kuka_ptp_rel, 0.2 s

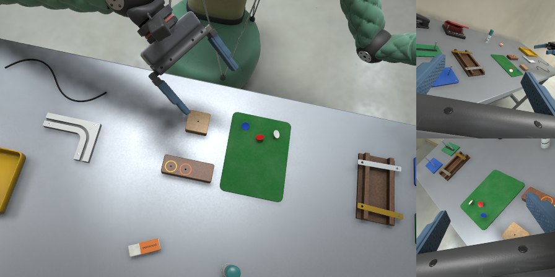R joints 81 38 -66 120 -109 54 36, 722 69 165, 42 75 -51, 79 -58 -19, 110. L joints 17 38 48 111 -79 89 -16, 587 656 164, 75 -66 -7, -63 -74 25, 110. Torso joints 458. Camera 1010 85 700, -33 1 -94, -19 98 7

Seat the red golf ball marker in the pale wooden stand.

R: PTP_REL {A1 3.98, A2 -0.66, A3 -4.45, A4 0.00, A5 -1.23, A6 1.22, A7 4.45}
